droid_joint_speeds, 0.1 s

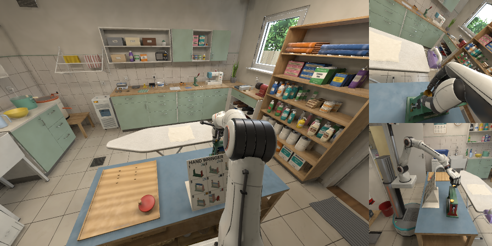R joints 21 23 95 -28 31 22, 703 -255 203, 0 0 -100, 82 -58 0, 20, tips 31 46 177, 25 93 178, 2 82 177, -14 59 88, -31 58 79. Torso joints 587. Base. Camera 29 136 816, 83 -18 -53, -21 -98 0

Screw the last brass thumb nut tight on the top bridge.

[0.00, 0.00, 0.00, 0.00, 0.00, 0.00, 0.80, -0.034, -0.012, 0.001, 0.033, -0.005, 0.000, 0.018, 0.028, 0.000, 0.000, 0.000, 0.000, 0.000, 0.000, 0.000, 0.000, 0.000, 0.000, 0.00]
